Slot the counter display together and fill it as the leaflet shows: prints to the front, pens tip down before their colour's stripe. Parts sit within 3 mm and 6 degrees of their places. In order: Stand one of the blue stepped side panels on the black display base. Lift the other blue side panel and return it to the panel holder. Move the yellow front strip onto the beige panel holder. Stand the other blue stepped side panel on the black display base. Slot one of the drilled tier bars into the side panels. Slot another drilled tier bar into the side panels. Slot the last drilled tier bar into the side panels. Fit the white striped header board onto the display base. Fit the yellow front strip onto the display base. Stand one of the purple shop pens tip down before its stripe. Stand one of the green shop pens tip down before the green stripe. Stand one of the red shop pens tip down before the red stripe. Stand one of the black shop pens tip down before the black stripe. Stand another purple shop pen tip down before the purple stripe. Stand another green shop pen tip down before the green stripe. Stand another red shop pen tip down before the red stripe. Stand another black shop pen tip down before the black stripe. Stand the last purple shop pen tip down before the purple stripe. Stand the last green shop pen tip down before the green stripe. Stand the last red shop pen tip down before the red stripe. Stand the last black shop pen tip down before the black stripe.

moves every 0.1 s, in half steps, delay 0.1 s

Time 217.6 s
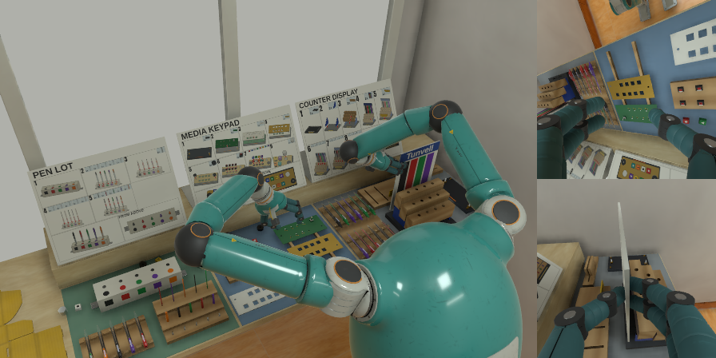C539 R613759587580549534541497409000t500493645i512507647m488508646e626689551 L516760518545586522412547494049t500534645i512467647m488468646e464697436

R499500496501502496500
R500502492504502493500
R501506493504500493500
R503508497
R501506499501500499500
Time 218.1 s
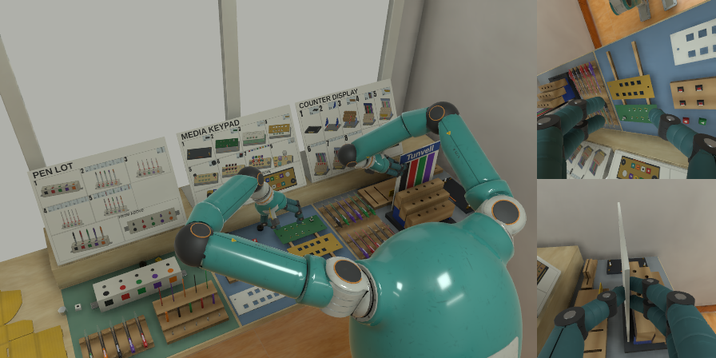C539 R613760585582545535540497408000t500493645i512507647m488508646e624690551 L516760518545586522412547494049t500534645i512467647m488468646e464697436

hold
R500502500
hold
hold
hold
hold
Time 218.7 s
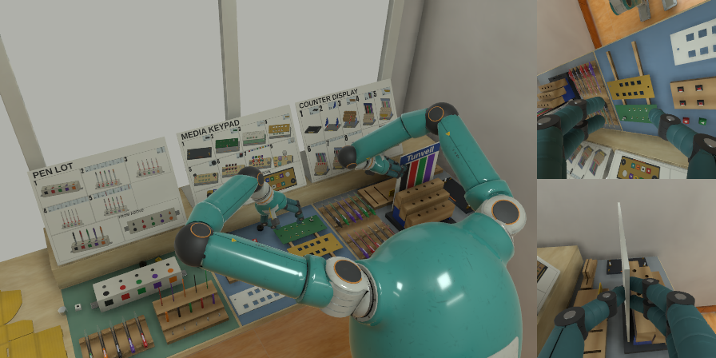C539 R613761585582545535540497408000t500493645i512507647m488508646e624691551 L516760518545586522412547494049t500534645i512467647m488468646e464697436

R500502500500502500500
R500504500
R500506500
R500506500
R500506500501500499500
R500506500
